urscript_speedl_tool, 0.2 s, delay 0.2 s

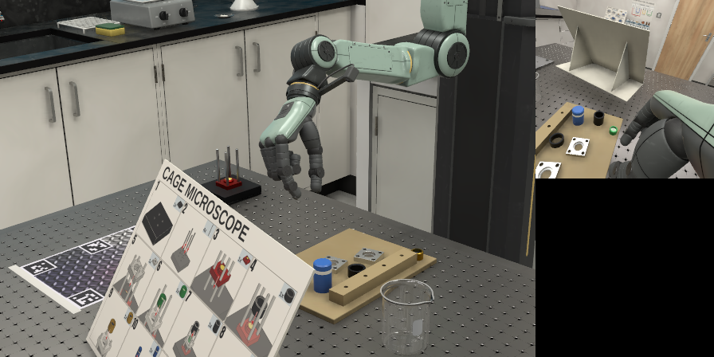R 49 536 1365, 24 92 -31, -76 -2 -64, 15, tips 19 32 149, 20 80 150, 8 52 89, -13 48 80. Camera 660, -1 36 93, 100 3 0

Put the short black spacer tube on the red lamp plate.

speedl(in_tool([0.148, 0.035, 0.163, -0.01, -0.05, -0.01]), a=5)
rq_move(220)
set_thumb([0.000, 0.000, 0.000])
set_index([0.000, 0.000, 0.000])
set_middle([0.000, 0.000, 0.000])
set_ring([0.000, 0.000, 0.000])
